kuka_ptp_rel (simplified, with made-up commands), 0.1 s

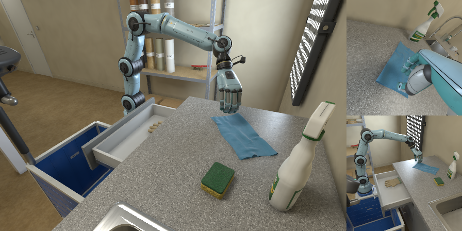R joints 89 7 10 92 -38 55 74, 169 -647 218, 0 0 -100, -82 -57 0, 33, tips 18 31 148, 25 81 149, 5 81 149, -15 82 145, -33 85 130. Camera -535 -755 594, 74 42 -52, 47 -88 -4

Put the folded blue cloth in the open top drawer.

PTP_REL {A1 0.35, A2 -0.17, A3 0.53, A4 0.68, A5 -0.42, A6 -1.64, A7 -0.09}
GRIP(32.8)
